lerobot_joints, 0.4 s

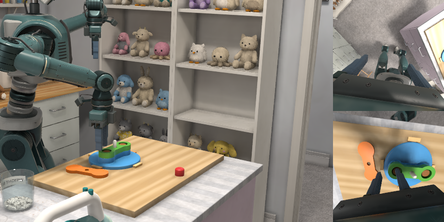R joints 77 106 -97 126 -98 73 44, 257 -449 96, -1 1 -100, 40 92 0, 38. L joints 107 40 -73 133 -61 100 -82, 264 118 316, 0 0 -100, 0 -100 0, 110. Torso joints 459. Base. Camera 166 -1948 585, 19 95 -24, 98 -19 3
{"right_j1.pos": 77.3, "right_j2.pos": 106.1, "right_j3.pos": -96.8, "right_j4.pos": 125.7, "right_j5.pos": -98.1, "right_j6.pos": 72.7, "right_j7.pos": 43.9, "right_grip.pos": 34, "left_j1.pos": 106.9, "left_j2.pos": 39.5, "left_j3.pos": -73.5, "left_j4.pos": 133.5, "left_j5.pos": -61.4, "left_j6.pos": 99.9, "left_j7.pos": -81.6, "left_grip.pos": 100, "t1.pos": 459.5, "forward.pos": 0.0, "left.pos": 0.0, "turn_left.pos": 0.0}

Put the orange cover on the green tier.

{"right_j1.pos": 76.1, "right_j2.pos": 113.7, "right_j3.pos": -104.5, "right_j4.pos": 121.2, "right_j5.pos": -99.4, "right_j6.pos": 64.0, "right_j7.pos": 40.3, "right_grip.pos": 43, "left_j1.pos": 106.9, "left_j2.pos": 39.5, "left_j3.pos": -73.5, "left_j4.pos": 133.4, "left_j5.pos": -61.4, "left_j6.pos": 99.9, "left_j7.pos": -81.6, "left_grip.pos": 100, "t1.pos": 459.1, "forward.pos": 0.0, "left.pos": 0.0, "turn_left.pos": 0.0}
